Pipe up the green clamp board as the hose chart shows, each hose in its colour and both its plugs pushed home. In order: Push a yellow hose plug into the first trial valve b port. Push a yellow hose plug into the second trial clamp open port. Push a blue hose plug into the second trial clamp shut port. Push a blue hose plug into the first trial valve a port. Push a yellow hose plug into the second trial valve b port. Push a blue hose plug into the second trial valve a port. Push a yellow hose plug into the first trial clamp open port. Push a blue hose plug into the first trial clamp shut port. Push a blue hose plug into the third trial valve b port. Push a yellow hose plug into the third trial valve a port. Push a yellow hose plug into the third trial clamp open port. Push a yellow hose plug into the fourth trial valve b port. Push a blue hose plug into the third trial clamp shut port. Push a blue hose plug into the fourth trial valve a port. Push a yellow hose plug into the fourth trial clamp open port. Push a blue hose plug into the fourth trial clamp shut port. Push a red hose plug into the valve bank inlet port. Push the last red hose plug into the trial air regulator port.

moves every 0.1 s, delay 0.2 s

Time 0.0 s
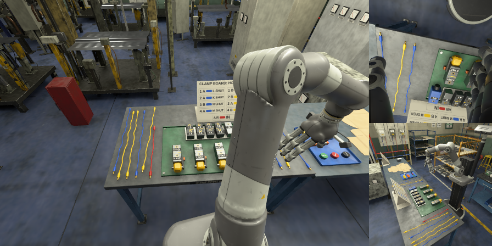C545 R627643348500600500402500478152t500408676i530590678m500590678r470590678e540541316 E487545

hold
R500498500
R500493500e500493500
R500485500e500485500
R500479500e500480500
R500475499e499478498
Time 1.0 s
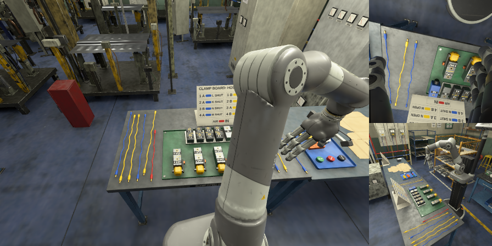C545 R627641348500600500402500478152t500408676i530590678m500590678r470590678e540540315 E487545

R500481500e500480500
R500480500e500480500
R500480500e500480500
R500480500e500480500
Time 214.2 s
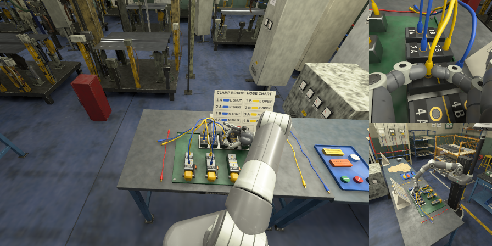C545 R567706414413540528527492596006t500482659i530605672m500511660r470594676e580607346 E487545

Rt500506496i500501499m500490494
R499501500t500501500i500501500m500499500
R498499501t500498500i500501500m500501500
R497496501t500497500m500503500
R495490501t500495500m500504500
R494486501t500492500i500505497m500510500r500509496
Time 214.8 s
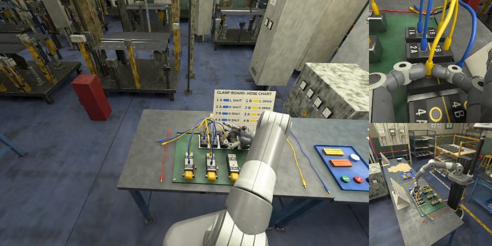C545 R566706414413540528527492596007t500481659i530606672m500512660r470594676e580606345 E487545

R497490501i500512491m500511499r500516491
Rt500498500i500509494m500507500r500517491
Rt500500499i500512490r500516490
Rt500501499i500510492r500513491
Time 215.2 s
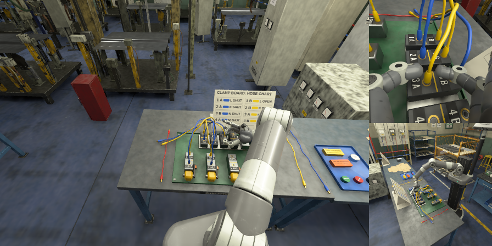C545 R565702415413541528527492596024t500474659i530612667m500522660r470605671e579602345 E487545

R499500500t500507500i500509492m500496500r500512491
Rt500506500m500495500
Rm500495500
Rt500503500m500495500
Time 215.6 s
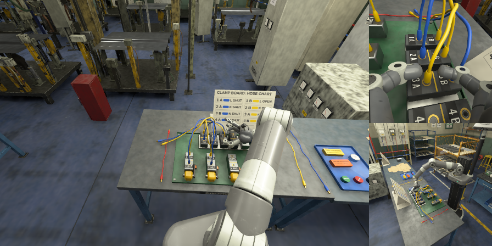C545 R565702415413540528527492596021t500477658i530623658m500521660r470622659e579602345 E487545

Rt500503500m500495500
Rt500503500m500495500
Rt500504500m500495500
Rt500504500m500495500
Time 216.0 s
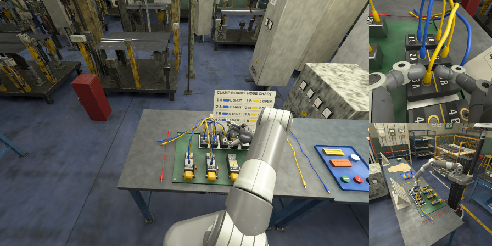C545 R565702415413540528527492596011t500481658i530620661m500515660r470624657e579602345 E487545

Rt500504500m500495500
Rt500499500m500495500
Rt500501499m500498499
R500503500t500508495i500503498m500487492r500497502
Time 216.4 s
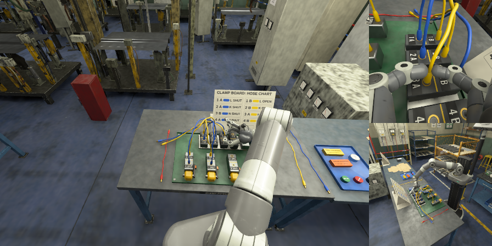C545 R565702415413540528527492596004t500484659i530620661m500511661r470624657e579602345 E487545

R500506500t500516490i500499501m500477484r500494505
R501508500t500521486i500495504m500470477r500493506
R500510500t500519488i500491507m500471479r500492506
R500512500i500491506r500492506
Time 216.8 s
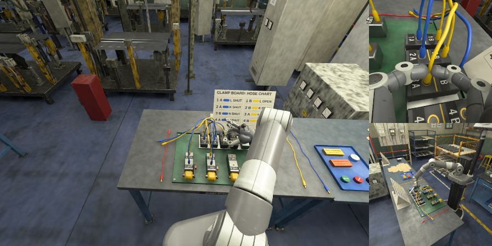C545 R565703415413540528527492596001t500485657i530621661m500509659r470620660e579604346 E487545

R500513500i500492506r500492506
R500511500i500492505m500472480r500492505
R500512500500500499500i500492505r500492505
Ri500496502r500492505
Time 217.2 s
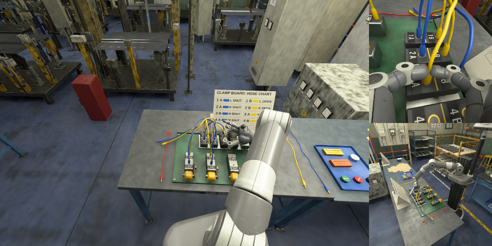C545 R565704416413540528527491596000t500485657i530610668m500509659r470611668e580605347 E487545

Ri500496502r500492505
Ri500496502r500493504
hold
R500511500i500497502r500499500
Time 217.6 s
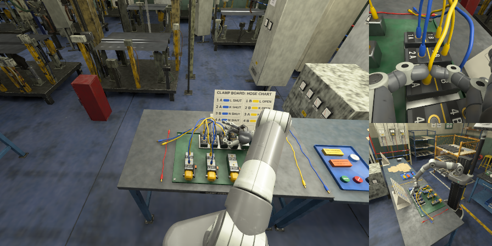C545 R565704416413540529527491596000t500485657i530604672m500509659r470603673e579605347 E487545

R500508500t500512493i500504497m500481487r500507496
R500505500t500500499i500514491m500499497r500516490e498503502
R500504500t500491501i500520486m500512501r500518488
R500503500t500490501i500518488m500514501r500516489
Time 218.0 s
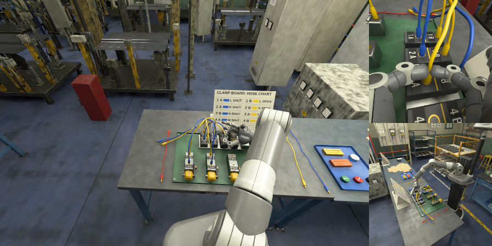C545 R565704416413541528527491596002t500485657i530605671m500510659r470605671e578604347 E487545

R500499500t500489503i500512490m500514502r500513490
R501494499t500494501m500506501
Rt500498500m500501500
Rt500501500
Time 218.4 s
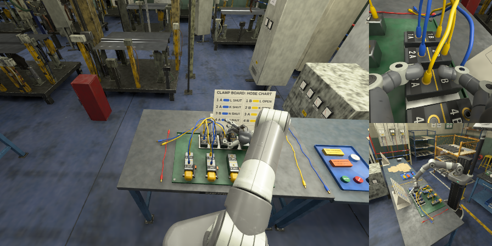C545 R565703415413541528527491596026t500474658i530623658m500524660r470623658e578603346 E487545

Rt500501500m500499500
R500500500
Rt500505500m500496500
R501500501m500495500
Rm500495500
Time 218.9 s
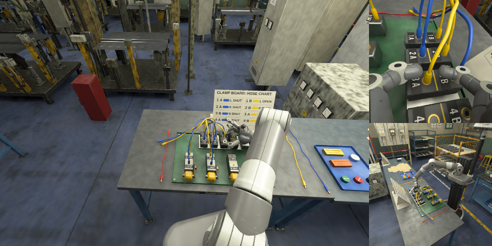C545 R565703415413541528527491596024t500475658i530624657m500523660r470624658e578603346 E487545

Rt500503500m500495500
Rt500503500m500495500
Rt500503500m500495500
Rt500504500m500495500
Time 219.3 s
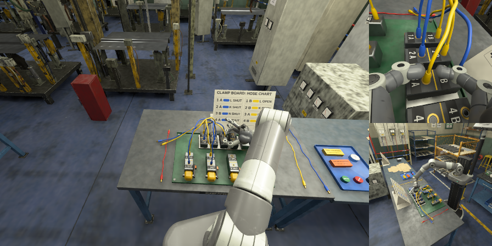C545 R565703415413541528527491596014t500480658i530624657m500517660r470624658e579604346 E487545

Rt500504500m500495500
Rt500501499m500495500
R500502500t500499499m500495500
R499505500m500495500
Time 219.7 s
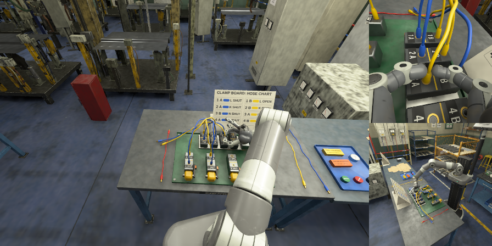C545 R565703415413541528527491596006t500483659i530624657m500512660r470624658e579604346 E487545

R498505500m500495500
Rt500508496i500499502m500489493r500499500
R498507499t500516492i500496504m500479485r500496503
R498509499t500521487i500493506m500472477r500493506
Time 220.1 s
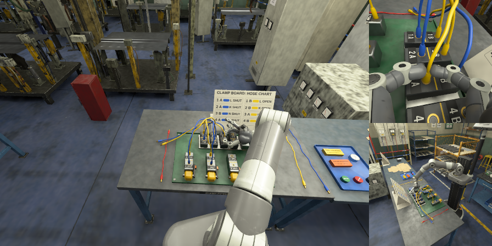C545 R565704416413541528527491596004t500481658i530624657m500508661r470624658e579604346 E487545

R499509499t500520489i500493506m500472479r500493505
R500510500i500492506r500494504
Ri500492506r500495504
Ri500492506r500492505
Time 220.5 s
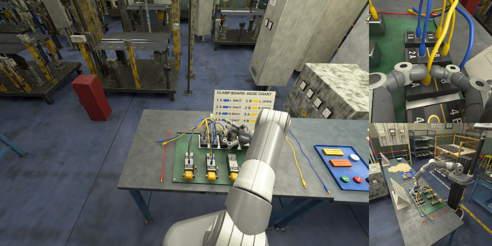C545 R565704416413541528527491596001t500484656i530618663m500508659r470613666e579605347 E487545

Ri500492505
Ri500492505
Rt500518490i500493504r500497502
R499506500t500512493i500502499m500482487r500504498
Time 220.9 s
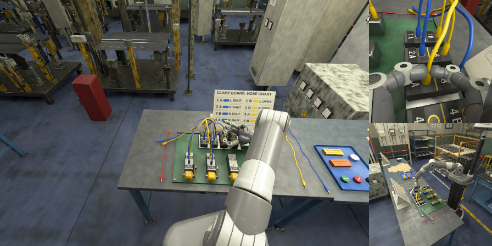C545 R565704416413541528527491596001t500484656i530608670m500508659r470605672e579605347 E487545

R501502500t500500499i500513491m500501497r500513491
R506498498t500491501i500519486m500515501r500517487
R513493496500501500500t500490502m500517502r500514489
R521484492500503499500t500490502i500509493m500515502r500510492
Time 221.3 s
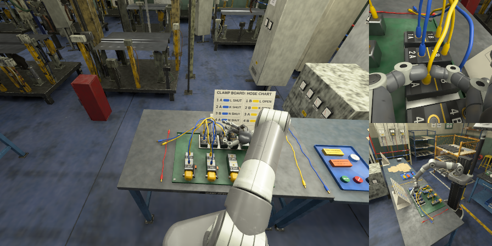C545 R565704415413541528527491596004t500482656i530612667m500510658r470612667e579604346 E487545

R525476486500505498500t500495501m500506501
R527469482499509496500t500499500m500501500
R527465479497513495500e492450485
R525465478496515494500
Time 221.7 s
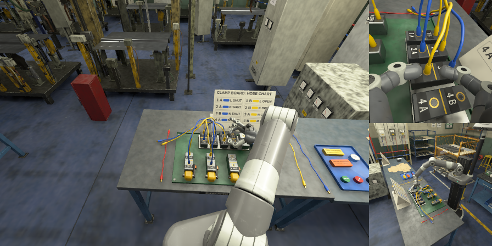C545 R575696411416544534533491594029t500473658i530625657m500525660r470625657e581592341 E487545

R521468479496515494500
R518473481496516494500
R516478482495516494500
R513481483495516495500
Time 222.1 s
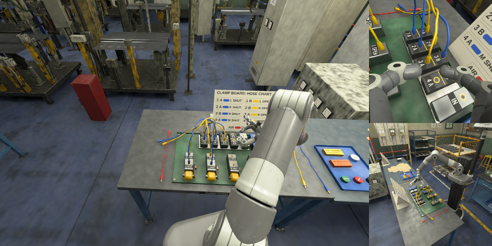C545 R586682402431553549554492584028t500474658i530625657m500525660r470625657e574570333 E487545

R512484484495517495500
R512488485495517495500
R511491486495516496500
R511493487495517497500
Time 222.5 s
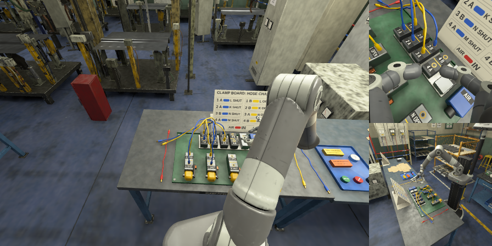C545 R592674395450561561573492567028t500474658i530625657m500525660r470625657e564556326 E487545

R510495487495517497500
R509498487495517497500
R509500488494517497500e477488494
R510502489494517497500
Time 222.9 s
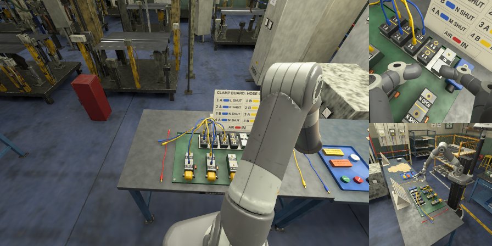C545 R597671389470568567588493547028t500474658i530625657m500525660r470625657e556549322 E487545

R509503489494517498500
R510504489494518498500
R510505489494518498500
R509506490494517499500
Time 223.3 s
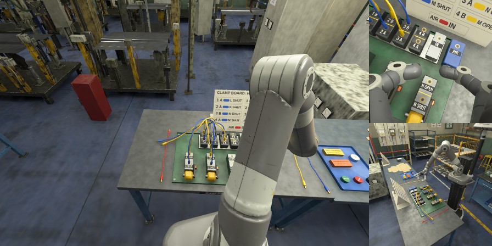C545 R601672384487574566596494526028t500474658i530625657m500525660r470625657e549546320 E487545

R509508490494517500500
R511509489494517500500
R511510489493517500500
R512510490493517500500
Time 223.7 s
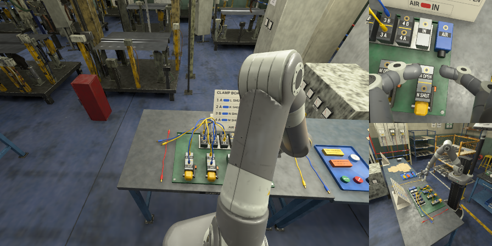C545 R606675379505579561600494500028t500474658i530625657m500525660r470625657e543544319 E487545

R513512490493517501500
R515513489492517502500
R517514487492516502500
R520516486491516503500
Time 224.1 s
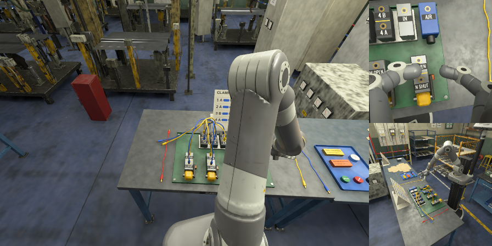C545 R612680374518585549596495474028t500474658i530625657m500525660r470625657e538545322 E487545

R524518485490514504500
R533519484488510506500
R540520482487505507500
R544519481486498508500
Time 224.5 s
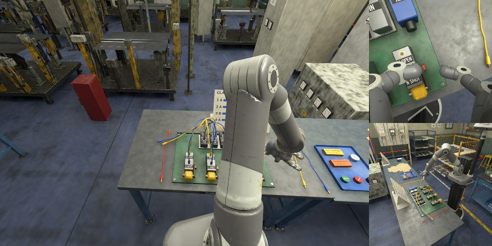C545 R623688366522593530587495452028t500474658i530625657m500525660r470625657e541555333 E487545

R545516482487492507500
R544514484488489506500
R541513486489486505500e539533508
R541514486490485504500e539533504
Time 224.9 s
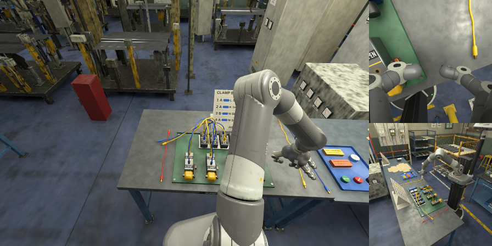C545 R641696358511599511590495457028t500474658i530625657m500525660r470625657e557571341 E487545

R542516486492485503500e539532500
R540520486494488502500
R536523487495491501500
R527525490497495500500
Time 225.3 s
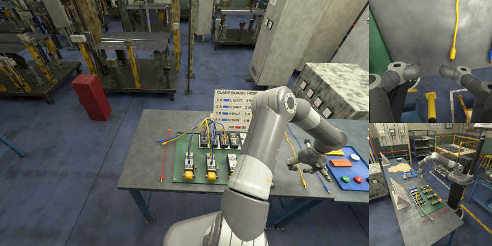C545 R660703351503600498598497479028t500474658i530625657m500525660r470625657e575585342 E487545

R517526493499497499500
R508523496500499499500
R504517499
R501510500
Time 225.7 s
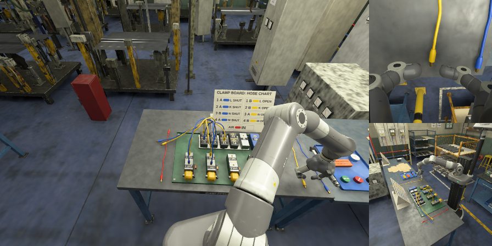C545 R670714347502600494599497487028t500474658i530625657m500525660r470625657e584596340 E487545

hold
hold
hold
R501508500500503499500
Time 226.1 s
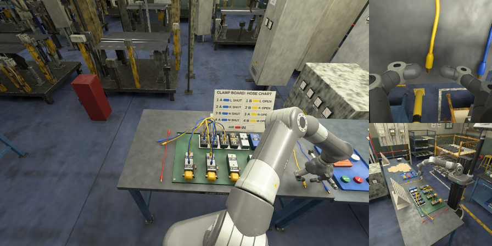C545 R671718347502600494599497486028t500474658i530625657m500525660r470625657e585598340 E487545

R501517500500505498500
R501519500500505498500
R501514500500504498500
R500508499500503499500
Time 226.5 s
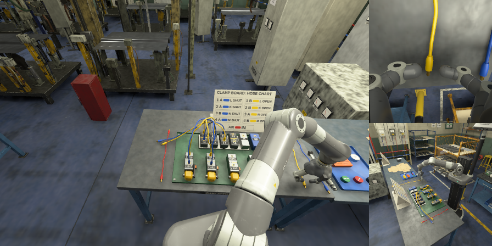C545 R671723347504600494598495481028t500474658i530625657m500525660r470625657e585602341 E487545

hold
hold
hold
Rt500505500m500495500
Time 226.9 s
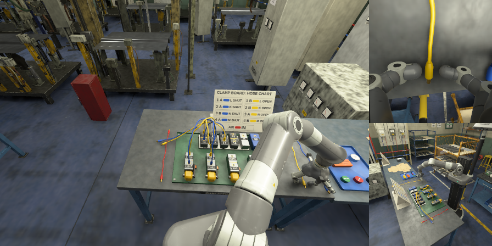C545 R671726347505600494597494478028t500474658i530625657m500525660r470625657e585603342 E487545

hold
Rt500505500m500495500
Rm500495500
Rt500503500m500495500
Rm500495500
